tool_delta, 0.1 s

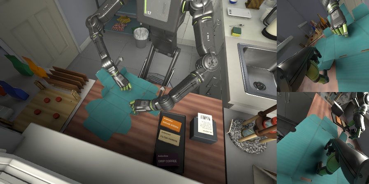R -105 770 548, 0 100 -1, 79 -1 -61, 30, tips 16 16 107, 16 78 107, 6 44 74, -10 40 66, -22 39 60. L -14 727 356, -26 97 4, 95 26 -20, 30, tips 16 -16 107, 16 -77 107, 6 -44 74, -10 -40 66, -21 -39 60. Base. Camera 770, -1 83 55, 100 1 0

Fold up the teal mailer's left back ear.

R502498514498501499501t496499501i500499501m500500500r500500501l500501500 L507479492505501500498t501498499i500500500m499500500r500500501l500500500 B500500500
